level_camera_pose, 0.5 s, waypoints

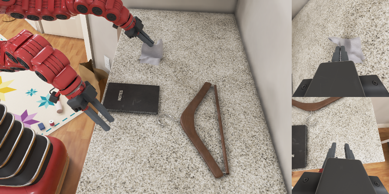R -106 631 524, 57 81 -14, -25 0 -97, 24. L 31 679 1026, 64 75 15, -29 41 -86, 3. Camera 757, 1 70 71, 100 -1 0
R474658381557581486475500403024 L508670506564575515471541414003

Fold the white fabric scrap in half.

L507670504566573519472547416006
